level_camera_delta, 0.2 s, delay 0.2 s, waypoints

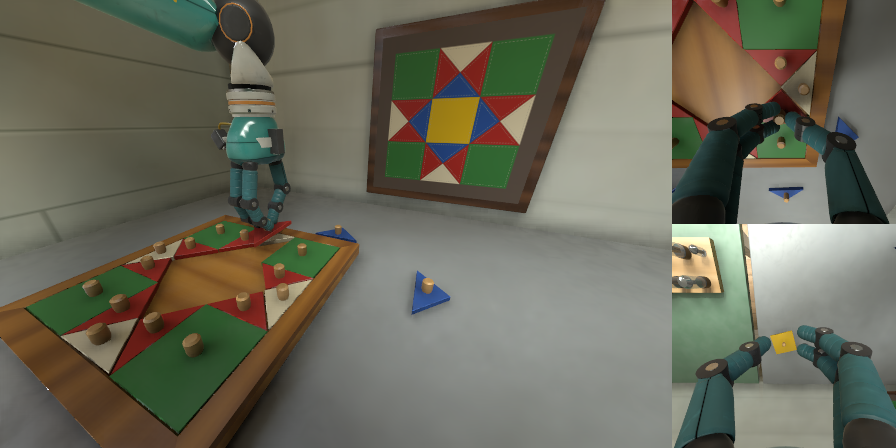R 549 -91 -59, 0 100 -1, -92 1 40, 29, tips 0 -23 146, 12 23 147, -12 22 147. L -110 139 335, 0 100 1, 46 -1 89, 4, tips 0 9 145, 12 -12 146, -12 -12 147. Base. Camera 212, 0 41 91, 100 0 0

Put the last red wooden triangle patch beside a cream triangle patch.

R500500501501499499501t500500500i500500500m500500500 L502502495500494500496t500496499i500503499m500502499 B500500500
